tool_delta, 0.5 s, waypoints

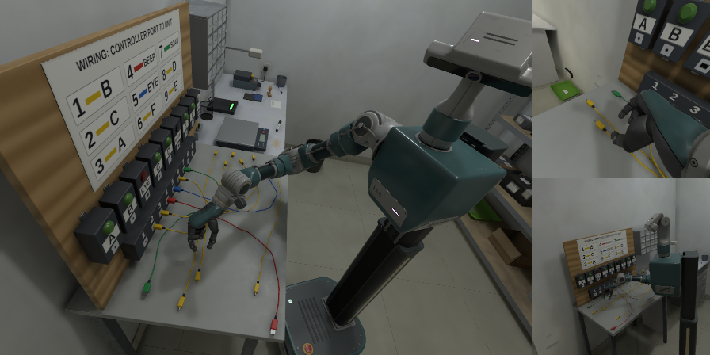R -95 687 447, 5 91 -41, -93 -10 -34, 16, tips 15 25 124, 15 69 125, 6 43 74, -10 40 66, -21 39 59. Base. Camera 1562, 10 65 76, 99 -15 0

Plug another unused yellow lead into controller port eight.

R532496529483513535501t500499500i500500500m500500499r500500500l500500500 B500500500
